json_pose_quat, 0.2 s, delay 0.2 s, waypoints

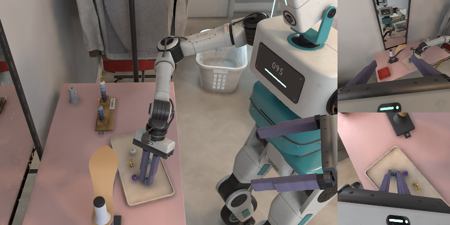R 537 -71 801, 29 19 -94, 56 -83 1, 20. L 416 288 1227, 66 -57 -48, -63 -77 5, 128. Base. Camera 793 652 1774, -32 -68 -66, -91 41 1
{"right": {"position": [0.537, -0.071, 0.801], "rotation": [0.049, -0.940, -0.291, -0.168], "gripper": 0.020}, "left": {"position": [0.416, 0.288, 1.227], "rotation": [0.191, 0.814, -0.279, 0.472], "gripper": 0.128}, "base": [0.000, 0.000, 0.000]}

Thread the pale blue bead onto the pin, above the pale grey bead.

{"right": {"position": [0.537, -0.071, 0.809], "gripper": 0.000}, "left": {"position": [0.416, 0.288, 1.226]}}
